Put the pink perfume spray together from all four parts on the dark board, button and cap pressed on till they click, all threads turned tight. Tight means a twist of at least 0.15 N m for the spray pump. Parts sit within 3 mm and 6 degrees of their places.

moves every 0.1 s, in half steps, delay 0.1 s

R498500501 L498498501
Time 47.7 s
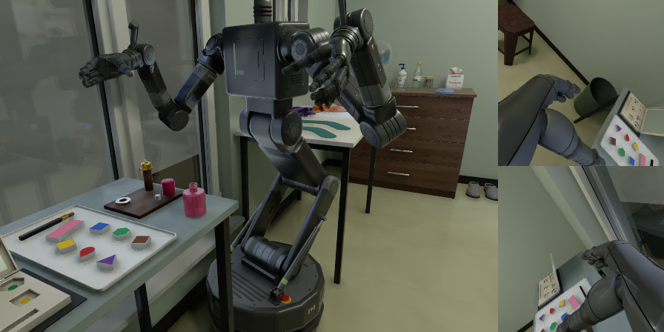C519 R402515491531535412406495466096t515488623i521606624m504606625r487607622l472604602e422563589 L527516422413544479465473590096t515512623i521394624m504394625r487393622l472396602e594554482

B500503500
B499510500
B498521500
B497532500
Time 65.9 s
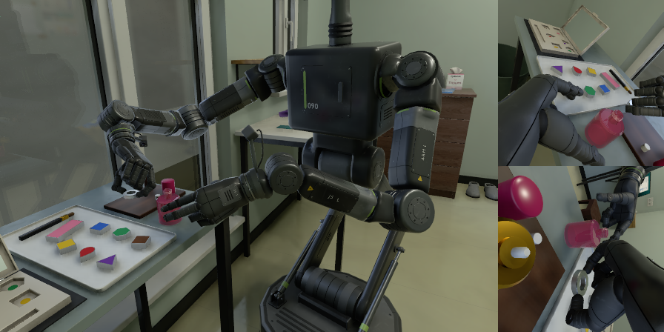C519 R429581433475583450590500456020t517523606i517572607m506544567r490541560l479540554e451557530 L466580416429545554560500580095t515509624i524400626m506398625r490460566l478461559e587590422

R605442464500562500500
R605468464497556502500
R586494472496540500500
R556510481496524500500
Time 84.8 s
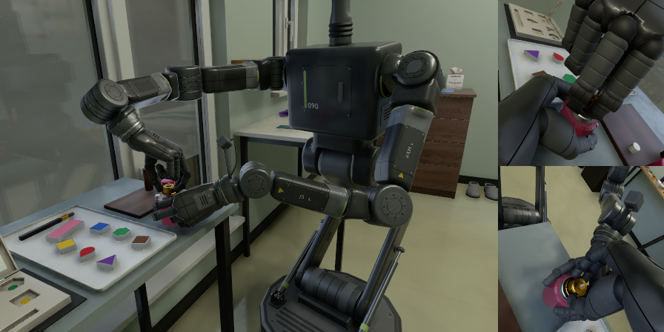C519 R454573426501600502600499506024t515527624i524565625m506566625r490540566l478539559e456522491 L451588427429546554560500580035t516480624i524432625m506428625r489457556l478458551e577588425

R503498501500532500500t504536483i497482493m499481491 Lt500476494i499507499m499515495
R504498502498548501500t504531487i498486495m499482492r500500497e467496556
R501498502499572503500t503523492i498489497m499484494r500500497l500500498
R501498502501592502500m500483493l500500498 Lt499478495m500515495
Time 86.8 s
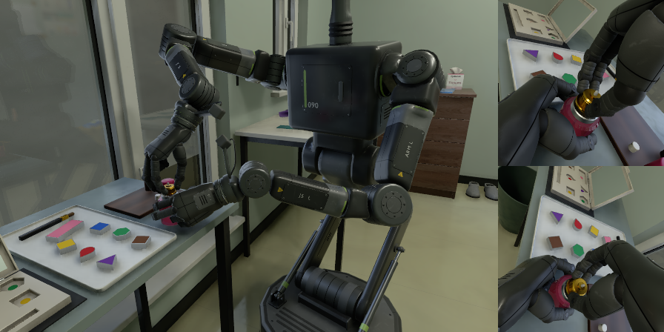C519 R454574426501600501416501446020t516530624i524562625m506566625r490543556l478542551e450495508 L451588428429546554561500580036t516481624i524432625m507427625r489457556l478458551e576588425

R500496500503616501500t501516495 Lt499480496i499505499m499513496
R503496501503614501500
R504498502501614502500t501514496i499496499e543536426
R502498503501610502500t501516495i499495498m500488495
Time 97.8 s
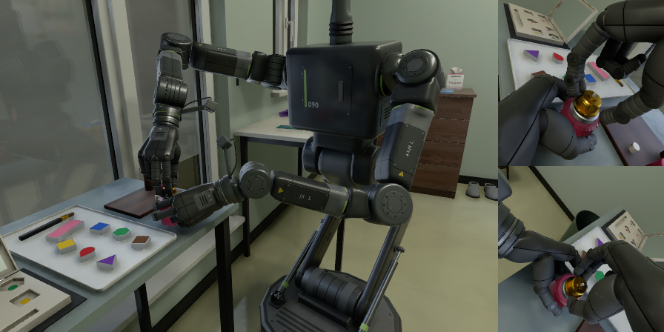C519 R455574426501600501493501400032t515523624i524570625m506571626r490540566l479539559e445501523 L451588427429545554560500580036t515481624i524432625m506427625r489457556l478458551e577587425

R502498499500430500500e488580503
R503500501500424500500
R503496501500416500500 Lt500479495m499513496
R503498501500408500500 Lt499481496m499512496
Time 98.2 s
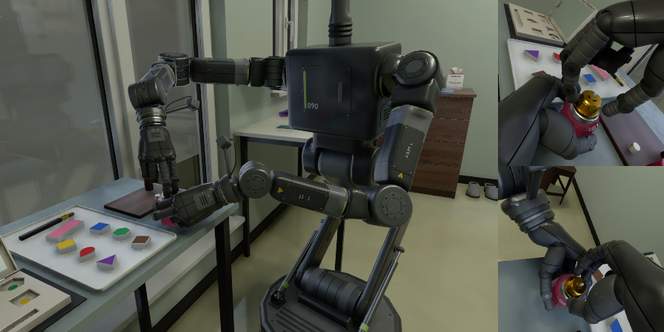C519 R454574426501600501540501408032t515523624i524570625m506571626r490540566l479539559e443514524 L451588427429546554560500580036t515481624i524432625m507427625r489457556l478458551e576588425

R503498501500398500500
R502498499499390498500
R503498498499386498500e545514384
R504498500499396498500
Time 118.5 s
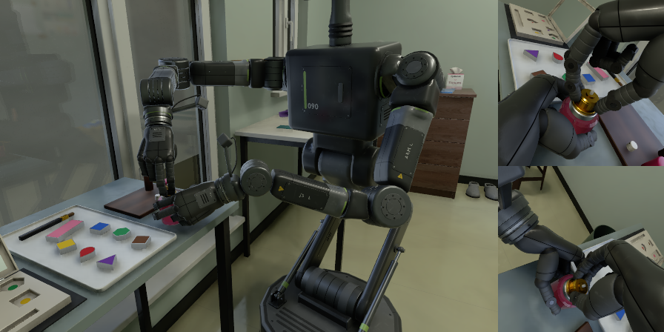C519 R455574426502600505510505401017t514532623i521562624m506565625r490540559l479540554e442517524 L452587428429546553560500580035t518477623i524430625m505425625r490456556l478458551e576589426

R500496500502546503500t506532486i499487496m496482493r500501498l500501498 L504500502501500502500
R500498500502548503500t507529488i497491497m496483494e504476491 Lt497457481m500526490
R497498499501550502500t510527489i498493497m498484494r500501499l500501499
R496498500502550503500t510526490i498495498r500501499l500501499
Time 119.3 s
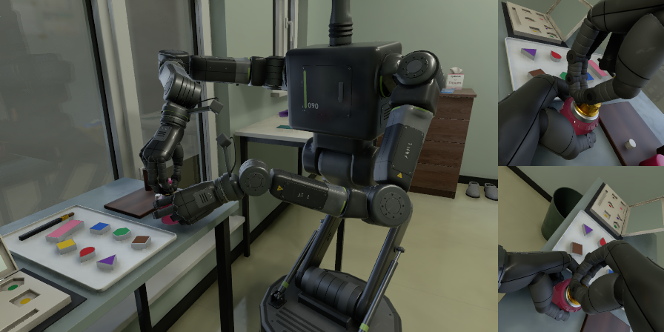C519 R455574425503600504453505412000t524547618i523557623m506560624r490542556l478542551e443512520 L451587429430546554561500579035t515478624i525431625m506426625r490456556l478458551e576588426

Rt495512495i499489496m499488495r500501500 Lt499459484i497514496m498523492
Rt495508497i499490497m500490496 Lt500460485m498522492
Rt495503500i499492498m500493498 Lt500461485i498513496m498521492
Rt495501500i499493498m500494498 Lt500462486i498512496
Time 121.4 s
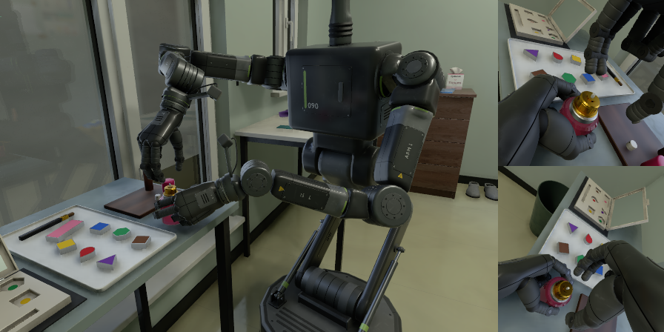C519 R454565427502600505446505416045t510510625i523570625m506570625r490540566l479539559e444506521 L452587429429546553560500580035t515479624i524432625m507427625r490456556l478458551e577589426

R499496506
hold
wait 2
Rt500498501i500503501m500498499
Rt500490502i498513502m499487492
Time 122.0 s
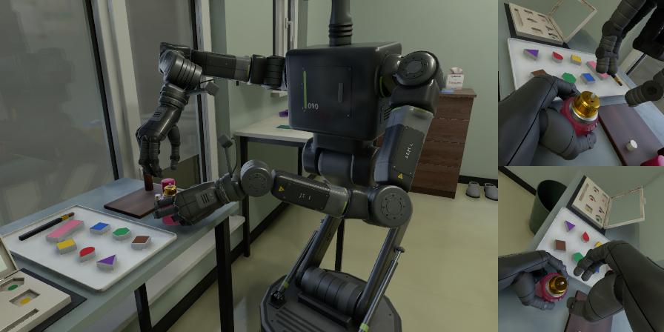C519 R452564429502600505446505416032t515523624i523570625m506570625r490540566l479539559e443506523 L452587429429546554560500580035t515479624i524432625m507427625r490456556l478458551e577589426

Rt500477501i495525501m499476475
Rt501470499i495530498m500478461
Rt501474497i494523496m501486463
Rm501496477
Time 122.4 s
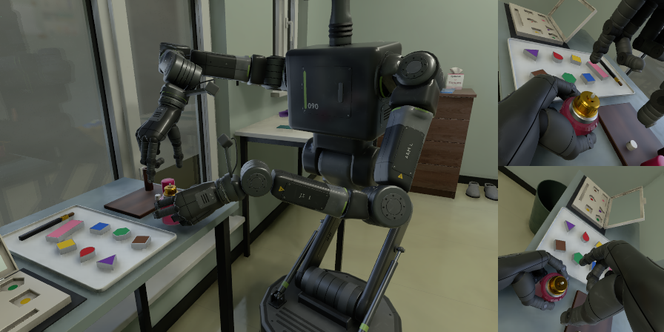C519 R452564429502600505446505416060t515498625i519599626m505545593r490540566l479539559e443506523 L452587429429546554560500580035t515479624i524432625m507427625r490456556l478458551e577589426

Rm500498490
Rm500499494
Rt500501500i500499500m500500496 Lt502461485i498513496m498520492
R496492509500494500500t500506501i500493501 Lt500482496i499506499m499510497
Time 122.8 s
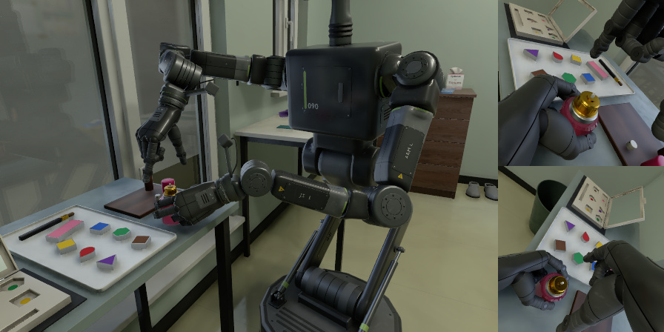C519 R452564429502600505446505416070t515488623i516604624m506543576r490540566l479539559e443506523 L452587429429546554560500580035t515479624i524432625m507427625r490456556l478458551e577589426

R489486524499482498500t500512501i500489501 Lt500501500i500499500m501500500
R477486543496464498500t499515501i499491500 Lm501499500
R471496556494444499500t499513500 Lt500501500i500498500m500498500
R469510563494430499500t500512500i500494499 L504498500t500501500i500498500m500498500
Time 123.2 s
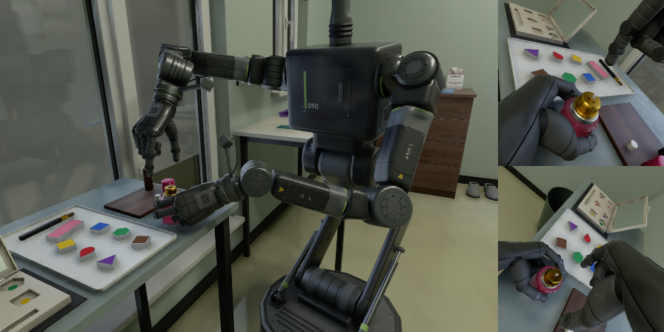C519 R449563435502600504460505408051t515501624i515591626m506543575r490540566l479539559e442507530 L452587428429545554560500580040t516482624i525430625m508425625r490457556l478458551e577589426

R469522563494424499500t500513500i500491499 L506498498t500502500i500496500m500496500
R471534556494424499500t500506500i500490499 L508496497t499504500i500493500m499496500r500501502l501502502
R474546552493424500500t500504500i500496500 L510496496t499503500i499494500r500502506l500501503
R481554541493424500500t500502500i500495500 Lm499500500r500501504l500501504
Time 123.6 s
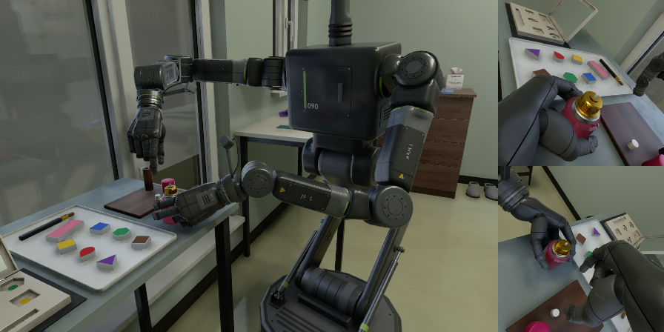C519 R443568446502600501509501400034t515513624i515581625m506543575r490540566l479539559e442514546 L453587428429545554560500580047t515485624i525425625m507421625r490457557l478459552e577589426

R484560531494426502500e500540496 Lt500500501r500503504l500501503
R493560519494438502500t500499500i500499500e498534482 Lr500502504l501503504
R498554511496454500500t500504500i500495500m500500499r500500499l500500499 Lr500501505l501502503
R500536504498474501500t500502500i500499500r500501500l500499500 Lt500499500l501500504
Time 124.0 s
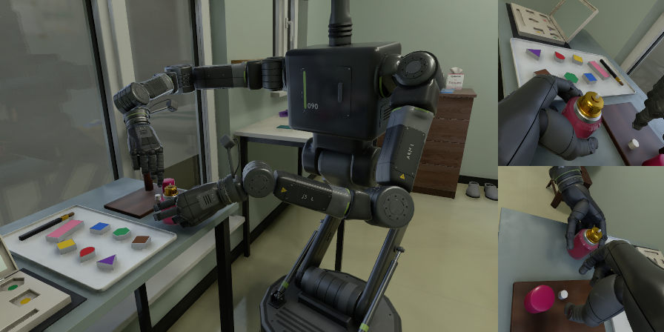C519 R440580452502600498551497414032t515514624i515578625m506543575r490540566l479539559e442523547 L453588428429545554560500580049t515486625i524422625m506421625r490460563l478461557e578589426

R501516502t500504500i500495500r500500499l500500499 Ll501500502
Rt501500500i500501500r500500501l500500501 Li500499501l500500501
Rt500499500r500500501
Rt500499500m500500501r500500501
R503500501t500504500i500496500 Lt500496500i500504500m500504500
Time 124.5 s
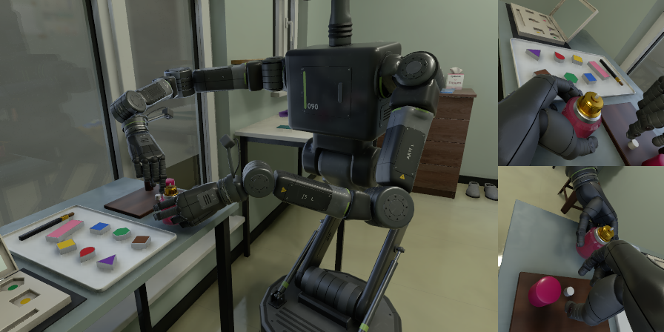C519 R440583452502600497558497418029t515516624i515576625m506543574r490540567l478539560e442525545 L453587428429545554560500580049t515485625i524421626m506421625r490460566l478461559e578589426

R502512499t500505500r500500499 Lt500495500i500505500m500505500
R501524497498500501500t500505500i500495500 Lt500498500i500501500m500501500
R501530497t500505500i500495500 Lt500495499i500501499m500502499r500500499l501499500
R500524500t500504500i500495500 Lt500490498i500503499m500505498r500500497l501499498
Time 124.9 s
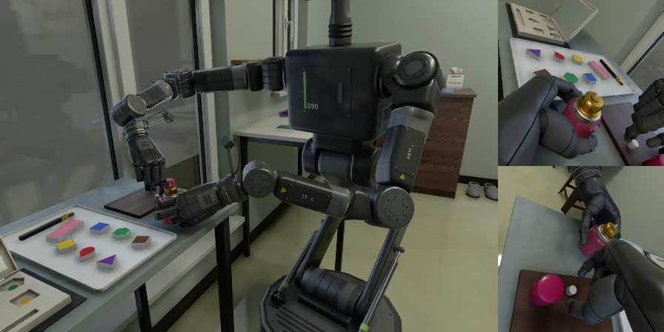C519 R439587452502600497558496419022t515521624i515572625m506543574r490540566l478539560e442527544 L453587428429545554560500580045t515483625i524425626m507422626r490460566l478461559e578589426

R501512502t500504500i500495500 Lt500487498i499505499m500506498l501499497
R503502501t500504500i500495500 Lr500500497
Rt500505500i500495500 Lt501488498i499506499m499508498r500500497l501500498
R503498501500498500500t500505500i500495500 Lm499509498r500500497l500500498
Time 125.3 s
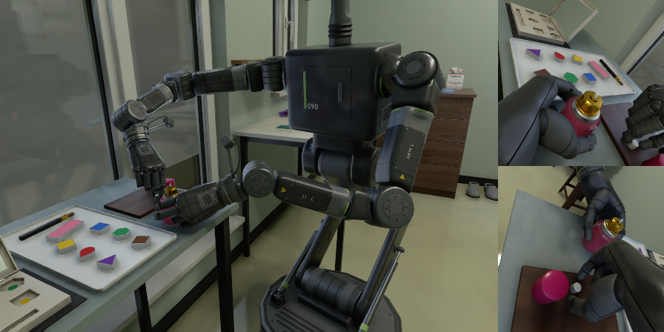C519 R439590452502600497558496419014t515525625i516566626m506543574r490540566l478539560e442528544 L453587428429545554560500580041t515480624i523426625m507423625r490460563l479460556e578589426

Rt500505500i500495500 Lr500500497l500500498
R502496499500500500500t499505500i500495500 Lr500500497l500500498
Rt499505500i500495500
Rt500505500i501494500 Li500504500m500508499r500499497l500499498
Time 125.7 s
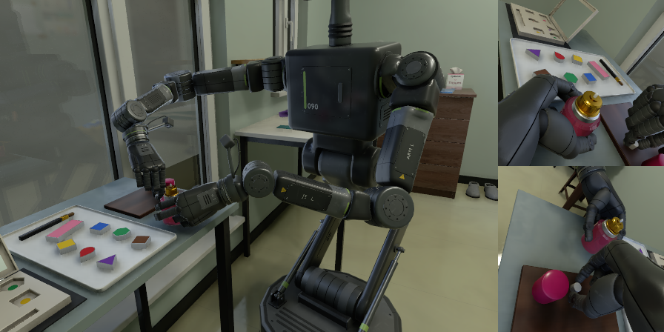C519 R439589452502600497558496419006t515531625i516561626m506543575r490540566l478539560e442528544 L453587428429545554560500580040t515481624i523427625m506423625r490460559l479460554e578589426

R503498501t500505500i501494500
Rt500503499i500496499
Rt501508497i501492497m500500498r500500498l500500498 Lt500488498r500499499l500499499
Rt502513495i502488494m500500497r500500497l501500497
Rt501514495i502488495
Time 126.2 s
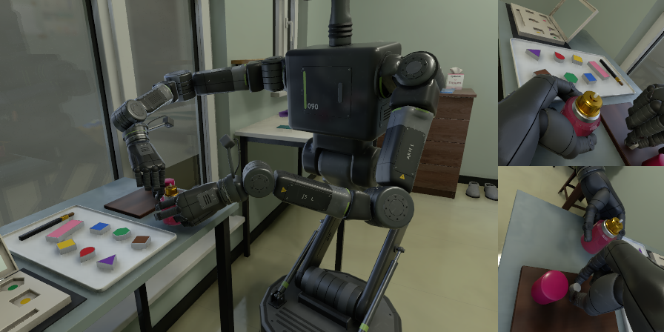C519 R439589452502600497558496419003t515533625i516558626m506543574r490540566l478539560e442528544 L453587428429545554560500580040t515481624i523427625m506424625r490459557l478459552e578589426

R503492501t501514496i502487496m500500497r500500497l501501497 Lr499499499l500499499
R503478501i502487496m500500497r500500497
R503458498500506500500m500500497l501500498
R506434491500520500500t502513496m500500497r500500497l500500498e500466514
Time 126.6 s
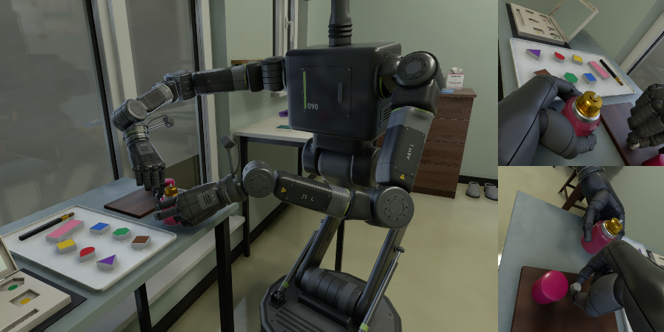C519 R439588452502600497558496419001t515534624i516557626m506544571r490540562l479540556e442528544 L453587428429545554560500580040t515481624i524427625m506424625r490458556l478458551e578589426

R514418481500538500500
R525412465501552502500m500500497r500501497l500500498
R536418449500562500500
R546430431500566500500m500500497r500501498l500501498
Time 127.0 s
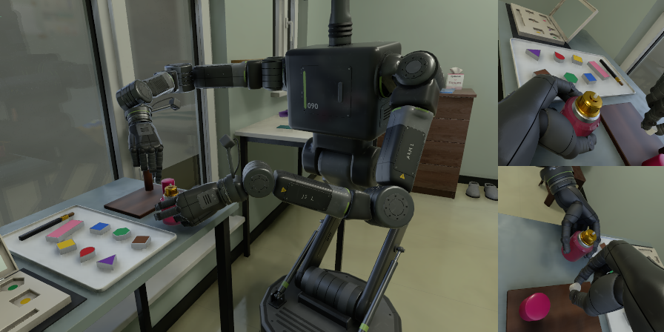C519 R441575449501600497539497408001t515534624i516557626m506544568r490540559l479540554e442520547 L453587428429545554560500580040t515481624i524427625m506423625r489458556l478458551e578589426

R552448422500566500500e499446446
R553470419500562500500m500500497r500501499e501454426
R547486425499554498500e504466424
R536504444499536498500e504488438
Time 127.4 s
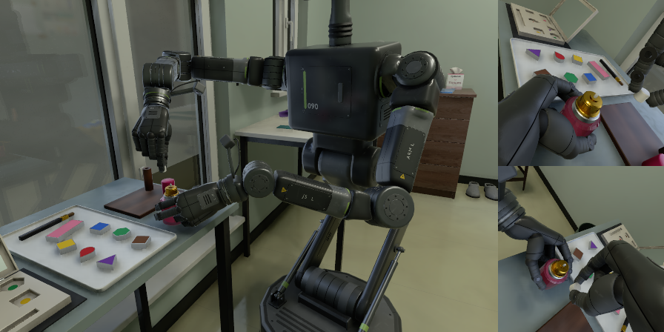C519 R450564434499600497497497400002t515534624i516557626m506544565r490541557l478541552e442511537 L453587428429545554560500580040t515481624i524427625m506424625r489458556l478458551e578589426

R524510466497520499500m500501499r499501499l500501499e503498460
R512510485e501504483
hold
hold
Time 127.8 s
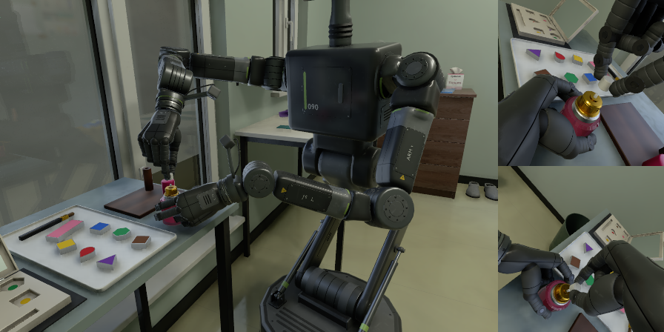C519 R455566426499600496480496402002t515534624i516557626m506545563r490542556l478542551e442509528 L453587428429545554560500580040t515480624i524427625m506424625r489458556l478458551e578589426

hold
R499504503499500498500
R500510504500500496500
R500512504500500496500
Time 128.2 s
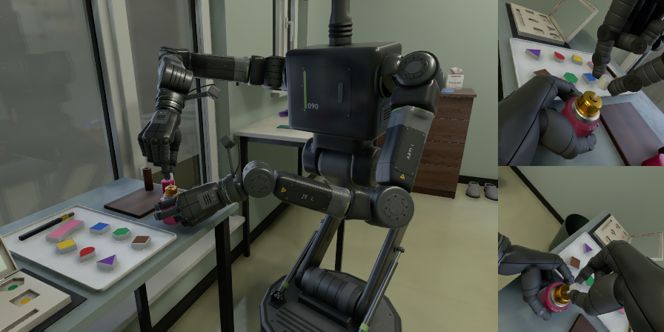C519 R455566426499600496480496402002t515534624i516557626m506545563r490542556l478542551e442509528 L453587428429545554560500580040t515480624i524427625m506423625r489458556l478458551e578589426

R501510502
R502512499
R503516501
hold
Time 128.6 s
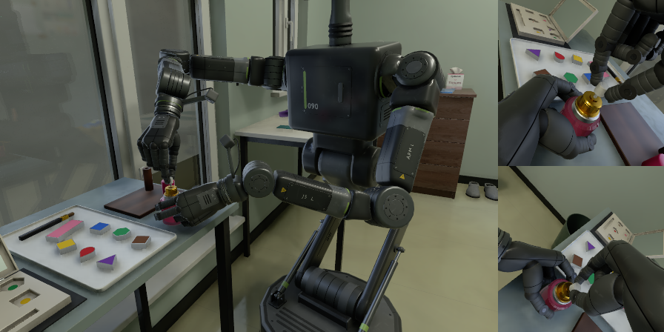C519 R455569426502600496480496402002t515534624i516557626m506545563r490542556l478542551e442511529 L453587428429545554560500580040t515480624i524427625m506424625r489458556l478458551e578589426

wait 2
Rt501510497i502490496r500501500
Rt500503499i500497499r500501500
Rt500499500i500501500r500499500
Rt500498500i500501500r500499500
R503498501t500498500i500502500
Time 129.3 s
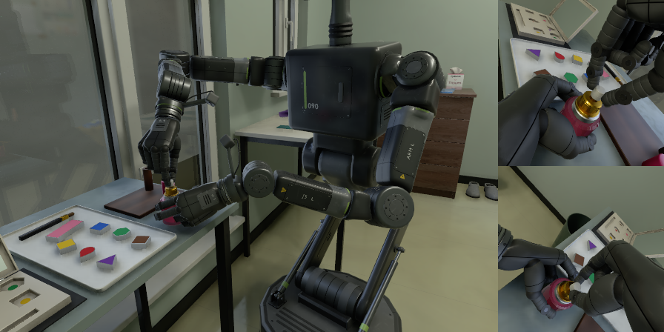C519 R455570427502600495480496402003t515534624i516558626m506545563r490543556l478542551e442512529 L453587428429545554560500580040t515480624i524427625m506423625r489458556l478458551e578589426

R503494501503500501500t500498500i500502500
R501488502506500501500t500495500i499506500m500500502r500500501l500499501
R500484500508500502500t500496500i499507499r500498503
R501488502i499504500m500499507r500499506l501498505
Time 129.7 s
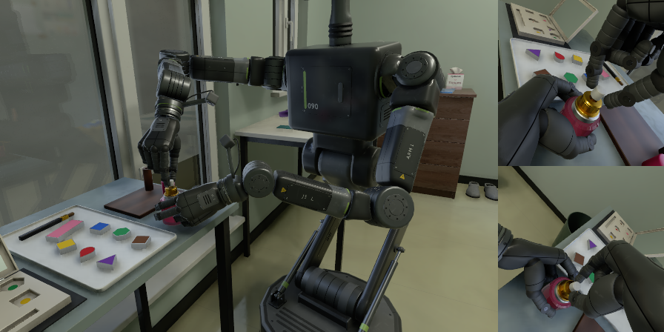C519 R455569427501600497480498402008t515531624i516562626m506545563r490542556l478542551e442511528 L453587428429545554560500580040t515480624i524427625m506424625r489458556l478458551e578589426

Ri500501500m500499504r500499504l501499504
R503496501m500499507r500500503l501499506
Rm500500505r500500502
Rm500500505r500500502l500499504
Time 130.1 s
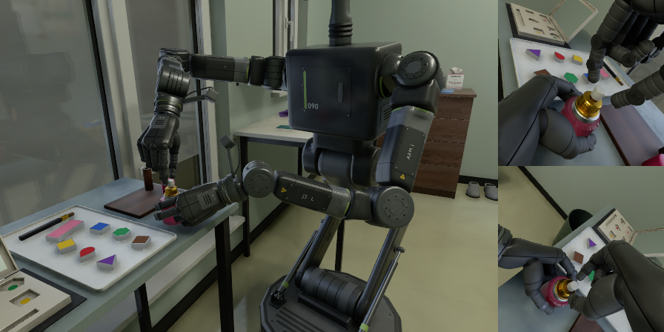C519 R454568427501600500480500402012t515528624i515566626m506544569r490540561l478540556e442510528 L453587428429545554560500580040t515480624i524427625m506424625r489458556l478458551e578589426

Rr500500502l500500502
Rr500500502
R503496498r500500502 Lt502488498i499505499m500508498r500499500
Rr500500502
hold
